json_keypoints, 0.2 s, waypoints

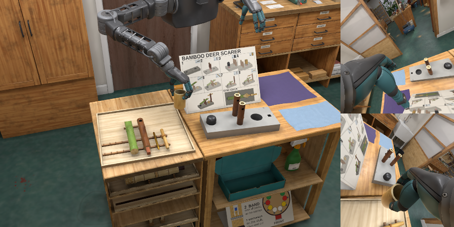R 519 -425 924, 7 -9 -99, 74 67 -1, 48, tips 15 14 124, 22 77 126, 4 78 125, -12 70 121. L 509 -24 1160, 0 0 -100, -100 0 0, 96, tips 15 12 123, 21 -106 124, 4 -106 125, -13 -107 122. Base. Camera 1637 -1176 1786, -69 43 -58, 54 84 -2
{"right": {"points": [510.8, -414.8, 1043.0, 493.6, -448.3, 924.1, 544.5, -402.6, 923.5], "thumb": [15.3, 14.0, 124.4], "index": [21.5, 77.0, 125.6], "middle": [3.7, 77.8, 125.0], "ring": [-12.4, 69.7, 121.2]}, "left": {"points": [508.8, -24.0, 1279.8, 450.7, -24.1, 1159.8, 566.7, -24.0, 1159.7], "thumb": [15.1, 12.0, 123.1], "index": [21.1, -105.7, 124.2], "middle": [4.0, -106.2, 125.3], "ring": [-12.5, -106.9, 121.6]}, "base": [0.0, 0.0, 0.000]}

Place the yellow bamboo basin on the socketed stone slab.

{"right": {"points": [521.5, -373.2, 1075.7, 519.7, -409.3, 958.2, 555.9, -370.0, 957.8], "thumb": [16.9, 32.0, 122.2], "index": [20.3, 64.1, 123.6], "middle": [4.6, 72.0, 123.9], "ring": [-12.4, 69.1, 121.1]}, "left": {"points": [508.9, -23.9, 1279.9, 450.8, -24.0, 1159.9, 566.8, -23.9, 1159.8]}, "base": [0.0, 0.2, 0.000]}
